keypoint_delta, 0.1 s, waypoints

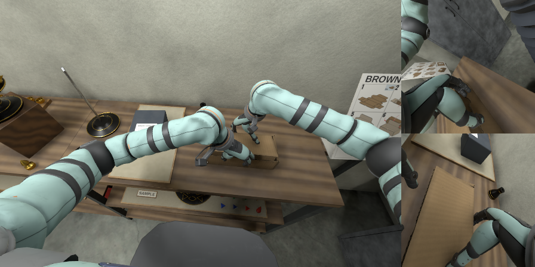R 156 514 358, 31 92 -26, -65 40 64, 81, tips 12 -13 102, 16 89 104, 3 86 106. L 106 493 253, 2 99 16, -98 -2 18, 50, tips 12 -8 104, 17 -70 105, 3 -70 105. Base. Head 6 50. Camera 577, -1 81 59, 100 1 0

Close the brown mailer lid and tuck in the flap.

R500504496497507510505498502t501507503i501497501m500500500 L500497497495501495504501492t500500500i500500500m500500500 B500501500 E498500
